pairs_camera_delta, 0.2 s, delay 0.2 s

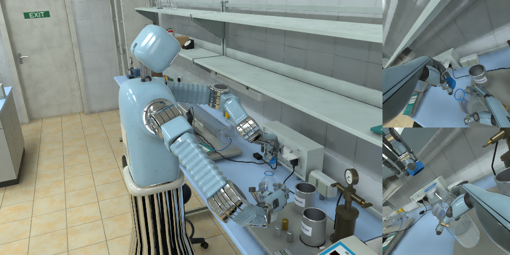R 316 263 1445, -38 -4 93, 91 -20 36, 85, tips 16 36 128, 25 136 127, 6 139 127, -11 139 122, -28 135 106. L 319 123 1392, 6 93 37, -59 33 -73, 32, tips 17 -66 127, 25 -115 128, 6 -114 128, -11 -106 122, -27 -109 106. Camera 927, -5 -93 -37

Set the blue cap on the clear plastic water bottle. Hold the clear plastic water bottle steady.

R: position x=+0 y=+0 z=+0 rotation rx=+0.0 ry=-0.1 rz=+0.2 grip=-15 thumb thumb_x=+0 thumb_y=+11 thumb_z=+1 index index_x=-1 index_y=-12 index_z=+0 middle middle_x=+0 middle_y=-8 middle_z=+1 ring ring_x=+0 ring_y=-2 ring_z=+0 little little_x=+0 little_y=-1 little_z=+0 | L: position x=-8 y=+19 z=-4 rotation rx=-0.6 ry=-9.8 rz=-3.5 grip=-15 thumb thumb_x=+2 thumb_y=-15 thumb_z=-2 index index_x=-1 index_y=+14 index_z=-2 middle middle_x=+0 middle_y=+7 middle_z=-1 ring ring_x=+0 ring_y=-1 ring_z=+0 little little_x=+0 little_y=+0 little_z=+0
